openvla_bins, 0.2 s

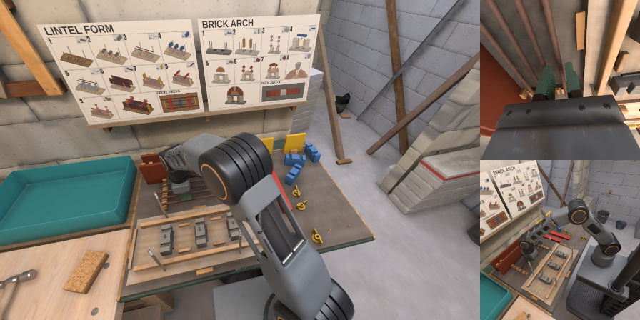R -204 129 735, 0 72 69, 22 68 -70, 21. Base. Head -12 44. Camera 677, 0 -72 -69

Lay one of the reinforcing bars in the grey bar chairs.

128 140 139 128 128 128 57 128 128 128 128 128
